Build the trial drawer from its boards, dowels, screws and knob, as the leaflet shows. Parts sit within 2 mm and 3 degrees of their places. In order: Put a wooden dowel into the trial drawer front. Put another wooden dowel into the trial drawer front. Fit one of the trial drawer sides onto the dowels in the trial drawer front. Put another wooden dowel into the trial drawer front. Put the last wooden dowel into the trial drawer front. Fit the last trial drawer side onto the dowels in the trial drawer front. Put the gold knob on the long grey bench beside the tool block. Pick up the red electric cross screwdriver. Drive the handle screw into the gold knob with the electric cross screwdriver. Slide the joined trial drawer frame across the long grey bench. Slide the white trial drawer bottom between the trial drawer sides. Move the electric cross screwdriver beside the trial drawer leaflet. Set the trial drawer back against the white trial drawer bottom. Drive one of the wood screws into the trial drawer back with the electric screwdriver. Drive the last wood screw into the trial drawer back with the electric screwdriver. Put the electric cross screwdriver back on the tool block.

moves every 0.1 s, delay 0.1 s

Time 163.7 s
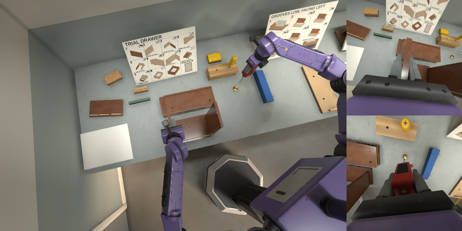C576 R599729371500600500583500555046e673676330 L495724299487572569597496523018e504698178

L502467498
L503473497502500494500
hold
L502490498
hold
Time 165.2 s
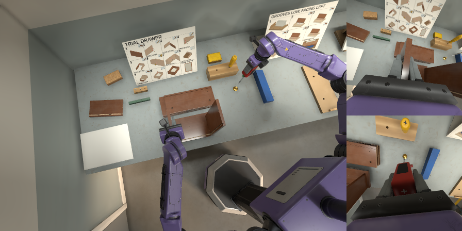C576 R599729371500600500583500555046e673676330 L495715299490570570597491523019e504695178

hold
L503496498
L504495498
L505495498
hold
hold
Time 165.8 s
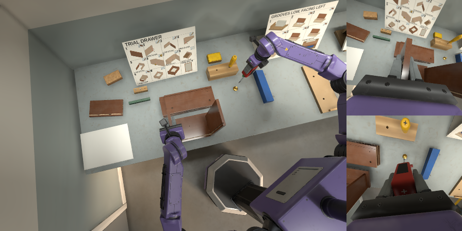C576 R599729371500600500583500555046e673676330 L496714299490571570597491523019e504695178

hold
hold
hold
L516496501e500503504
L530496504e500503508
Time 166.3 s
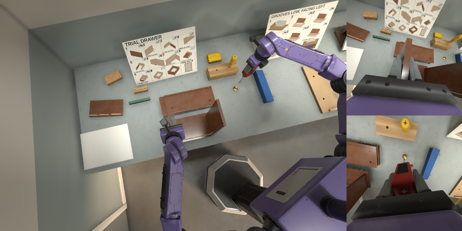C576 R599729371500600500583500555046e673676330 L496714299490571570597491523019e504695178

L545496507e500503513
L552496509501500495500e501503518
L555496509e501502519
L555496509e502504522
L555497508
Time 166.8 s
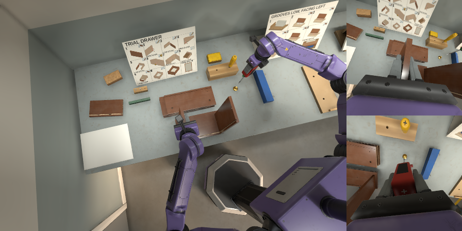C576 R599729371500600500583500555046e673676330 L512714303489571570597491524019e504696183

L555497509
L555497509502500495500
L555496509
L555496509
L555496509
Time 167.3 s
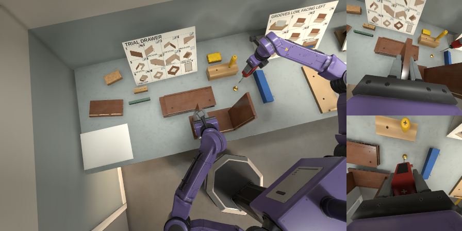C576 R599729371500600500583500555046e673676330 L533714308489571570597491524019e504696194

L555496509
L554496509e514497539
L554496509e516498539
L554497509e518497540
L554497509e521497540
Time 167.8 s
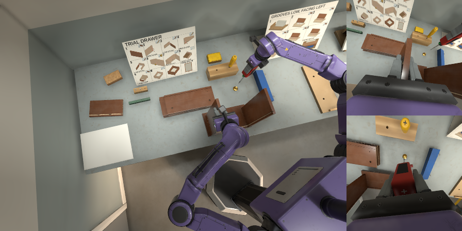C576 R599729371500600500583500555046e673676330 L553714313489571570597491524019e508694208

L554497510502500495500e523496540
L552496513e527496541
R501498498 L550496518e529496541
L543497525e532500540
L535498532e531501536
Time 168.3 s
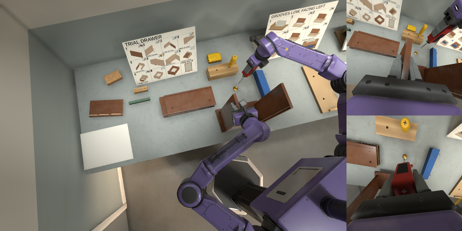C576 R599729371499600500583500555046e673676330 L573714319489571570596490525019e516691224

L523497538e531504532
L512498541502500496500e528506527
L503498543e525505523
L496498544e523505520
L492498544e523505519
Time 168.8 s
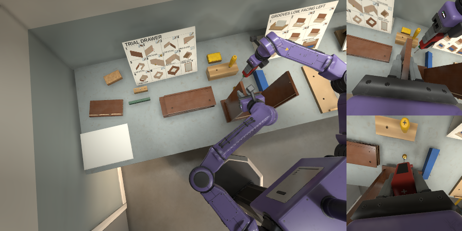C576 R599729371499600500583500555046e673676330 L580715335489571570596490525019e527691237

L490497544e524505519
L490498542e526505517
Re499503500 L490498540e526505517
L492498535e524503516
L493499529e523502513
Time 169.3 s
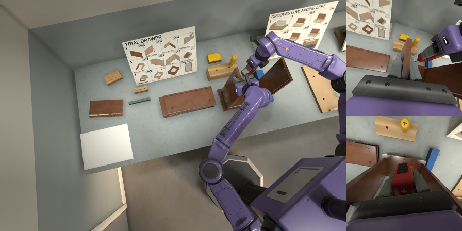C576 R599729371500600500583500555046e673675330 L576716353489571570596490525019e537692244

L494497525e521500511
L495498520e520501510
L496498513e514501507
Le508501504
hold
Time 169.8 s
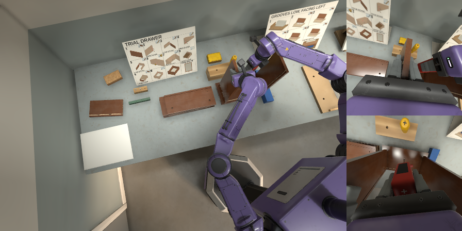C576 R599729371499600500583500555046e673676330 L574717363489570570596490525019e545692248

hold
hold
hold
hold
hold
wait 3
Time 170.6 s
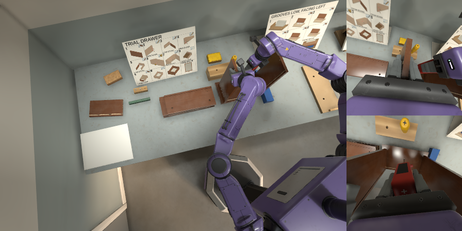C576 R599729371499600500583500555046e673676330 L573717363489570570596490525019e545692248

L501495497
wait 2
R501501498 L500496498
R501505497e501507500 L499497498
R502509497 L498498498502499496500
R502511497 L498499498
R502511497 L498498499502500495500
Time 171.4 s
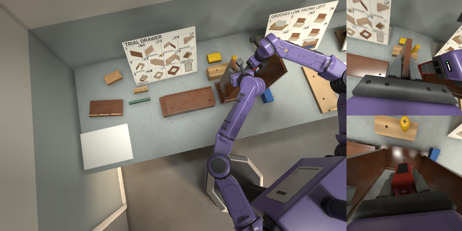C576 R600731371499600500583500555046e674677330 L572717363489570570596490525019e545693248

R502510497 L498498499502500495500
R502507497 L499498498
R501502497
hold
hold
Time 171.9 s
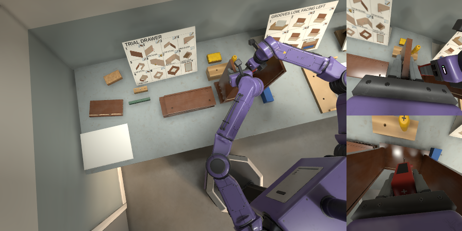C576 R600735370499600500583500555046e675679330 L571717364489570571596489525019e544694248

hold
hold
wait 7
R501497497
hold
hold
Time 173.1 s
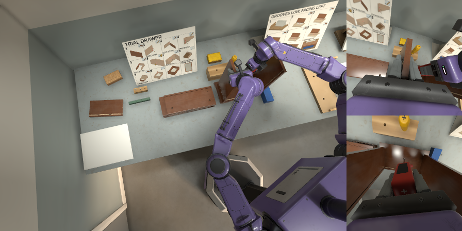C576 R600735370499600500583500555046e675679330 L571718364489570571596489525019e544694248

hold
R500497498
hold
hold
R500499498 L503497498
R500500498 L504497499
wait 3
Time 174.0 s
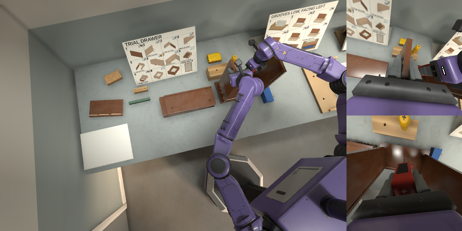C576 R600735370499600500583500555046e675679330 L572718364489570571596489525019e545694248

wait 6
R500498498
R499500499
R499502499
R500504499
R500505498
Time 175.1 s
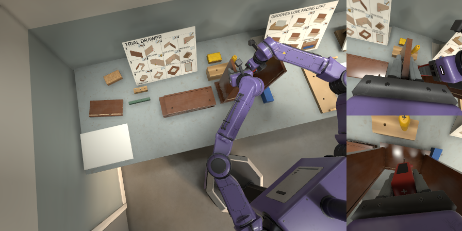C576 R600736370499600500583500555046e674680330 L572718364489570571596489525019e545694248

R500505498
R500504498
R501504498
R501504498
R501505498
